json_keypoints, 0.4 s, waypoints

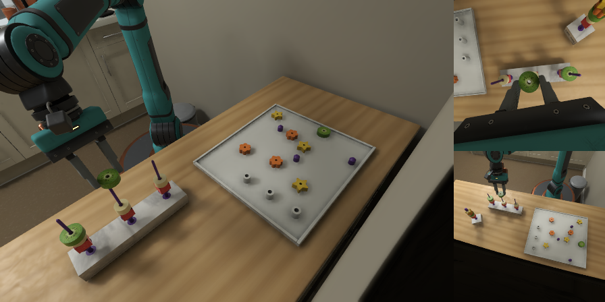R 579 -317 200, 34 7 -94, 19 -98 0, 39. Camera 974 -306 540, -58 42 -70, 63 77 -6
{"arm": {"points": [538.3, -325.1, 312.3, 572.8, -288.0, 199.6, 584.3, -345.9, 199.5]}}

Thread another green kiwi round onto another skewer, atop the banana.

{"arm": {"points": [539.7, -331.0, 293.5, 574.5, -295.2, 180.7, 585.5, -351.0, 180.7]}}
